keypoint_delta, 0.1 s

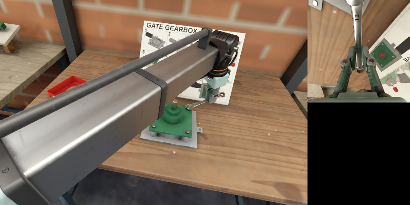R 250 428 511, 17 98 12, -35 -5 93, 12. Base. Camera 512, 4 68 74, 100 -6 0

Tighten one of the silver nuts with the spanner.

R502499486496500503513502482 B500500500
